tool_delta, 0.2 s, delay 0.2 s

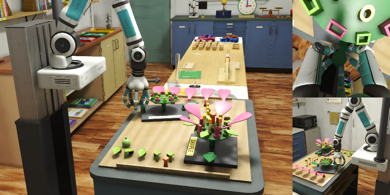R -64 569 1532, -9 99 5, -62 -2 -79, 52, tips 0 -34 146, 30 -10 146, 19 26 146, -20 28 146, -33 -10 146. Base. Camera 634, -1 33 94, 100 3 0

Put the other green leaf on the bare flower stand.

R500499502501501503498t500501500i499500500m500500500r501498500l502500500
